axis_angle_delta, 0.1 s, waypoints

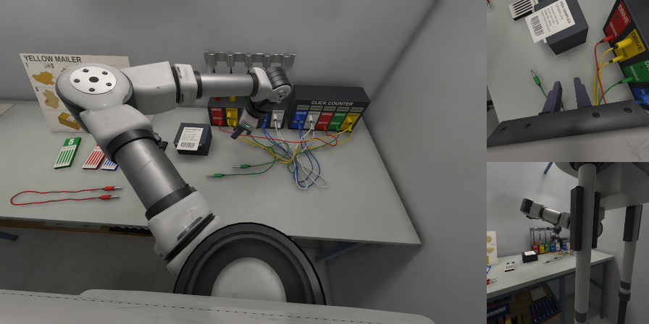R 697 59 130, 9 49 -87, 98 -19 0, 24. Base. Head 4 54. Camera 243 4 585, 59 4 -81, 6 -100 0

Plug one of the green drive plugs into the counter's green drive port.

position: -3.8 -3.0 -3.7; rotation: -0.03 0.00 1.00 16.3
base: 0.0 0.0 0.0
head: -0.2 -0.1
